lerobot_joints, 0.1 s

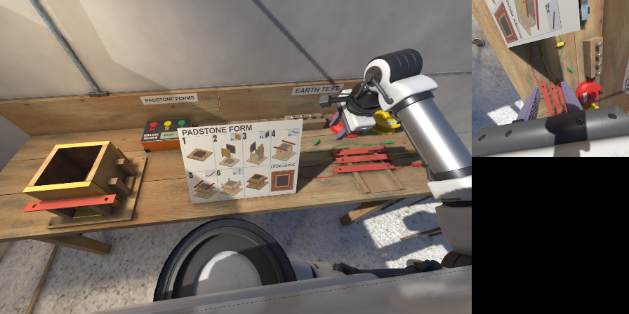R joints 103 91 -69 110 -91 95 -81, 593 -367 274, 27 -13 -96, 96 -2 27, 41. Torso joints 665. Base. Camera 244 -8 648, 60 -7 -80, -11 -99 0
{"j1.pos": 102.6, "j2.pos": 90.9, "j3.pos": -69.1, "j4.pos": 110.1, "j5.pos": -91.2, "j6.pos": 94.8, "j7.pos": -80.5, "grip.pos": 37, "t1.pos": 664.8, "forward.pos": 0.0, "left.pos": 0.0, "turn_left.pos": 0.0}

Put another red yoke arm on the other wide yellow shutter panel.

{"j1.pos": 103.5, "j2.pos": 89.9, "j3.pos": -71.0, "j4.pos": 99.6, "j5.pos": -93.6, "j6.pos": 92.7, "j7.pos": -92.4, "grip.pos": 37, "t1.pos": 664.8, "forward.pos": -0.1, "left.pos": 0.1, "turn_left.pos": 0.0}
